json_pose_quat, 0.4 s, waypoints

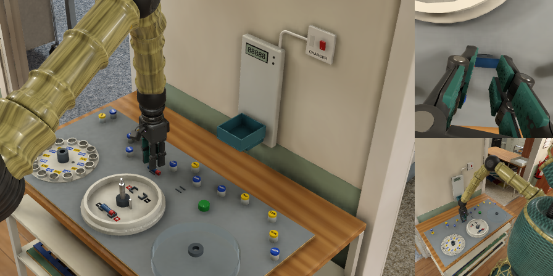R 753 -28 62, -1 0 -100, 35 94 0, 27. Base. Camera -396 -1066 1243, 66 48 -58, 60 -80 2
{"arm": {"position": [0.753, -0.028, 0.062], "rotation": [0.003, -0.179, -0.984, 0.000], "gripper": 0.027}, "base": [0.000, 0.000, 0.000]}

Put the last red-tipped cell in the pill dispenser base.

{"arm": {"position": [0.754, -0.027, 0.059], "rotation": [0.003, -0.475, -0.880, -0.002]}}
